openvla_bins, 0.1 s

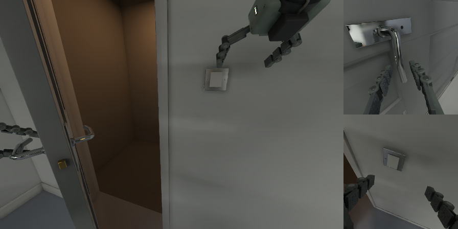R 198 -140 322, 9 26 96, 99 3 -10, 116. L -420 83 330, 46 35 82, -38 91 -18, 45. Camera 1199, 0 -95 -30

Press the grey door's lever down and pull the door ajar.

128 128 128 128 128 128 255 123 123 117 128 128 128 187
